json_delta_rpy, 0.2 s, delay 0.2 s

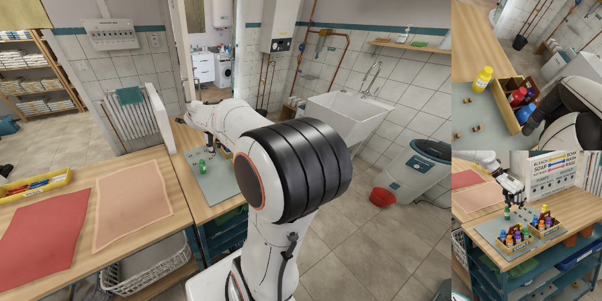R 586 -127 151, 0 -1 -100, 60 -80 1, 23, tips 21 36 176, 22 97 178, 9 62 104, -14 57 93, -30 55 84. Base. Camera 16 117 670, 67 -35 -65, -46 -89 0

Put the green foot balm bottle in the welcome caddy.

{"arm": {"position": {"x": 3.0, "y": 25.8, "z": -4.3}, "rotation": {"roll": 0.0, "pitch": -0.2, "yaw": -2.3}, "grip": 0.16}}
